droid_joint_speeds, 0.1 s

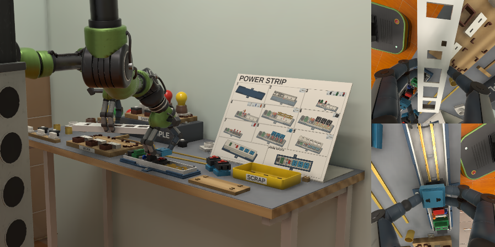R joints -14 -1 85 -30 -54 -130, 500 -161 43, 0 0 -100, -91 41 0, 37, tips 0 -27 128, 12 27 130, -12 27 130. L joints -23 11 81 -24 -59 -141, 565 52 107, -1 0 -100, 99 16 -1, 51, tips 0 34 145, 12 -34 146, -12 -35 146. Torso joints 779. Base. Camera -957 -877 444, 90 40 -18, 40 -92 0

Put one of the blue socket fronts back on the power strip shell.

[-0.02, 0.01, -0.11, -0.05, 0.07, 0.08, 0.82, 0.000, 0.000, 0.000, 0.000, 0.000, 0.000, 0.000, 0.000, 0.000, 0.00, 0.00, -0.01, 0.00, 0.00, 0.00, 0.71, 0.000, 0.000, 0.000, 0.000, 0.000, 0.000, 0.000, 0.000, 0.000, 0.000, 0.000, 0.000, 0.00]
